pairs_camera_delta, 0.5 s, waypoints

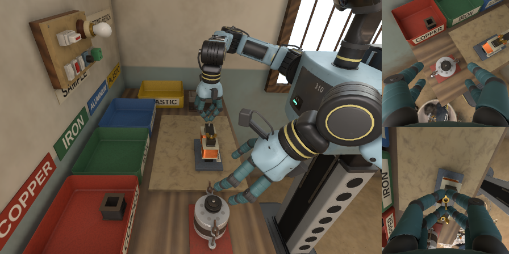R 57 -42 740, -5 81 58, 96 -12 25, 0, tips 19 -7 131, 19 8 131, -19 9 130, -19 -6 131. L 90 97 411, -49 52 70, 48 -50 72, 80, tips 19 48 131, 19 -48 131, -19 -48 131, -19 48 131. Base. Camera 564, 4 -81 -58

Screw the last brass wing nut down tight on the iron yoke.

R: position x=+13 y=+6 z=+3 rotation rx=+0.7 ry=-10.3 rz=-7.6 thumb thumb_x=+0 thumb_y=+8 thumb_z=-4 index index_x=+0 index_y=-13 index_z=-6 middle middle_x=+0 middle_y=-10 middle_z=-5 ring ring_x=+0 ring_y=+10 ring_z=-4 | L: position x=+0 y=+0 z=+0 grip=-1 thumb thumb_x=+0 thumb_y=+1 thumb_z=+0 index index_x=+0 index_y=+0 index_z=+0 middle middle_x=+0 middle_y=-1 middle_z=+0 ring ring_x=+0 ring_y=+0 ring_z=+0 | base forward=+0 left=+0 turn_left=+0.0
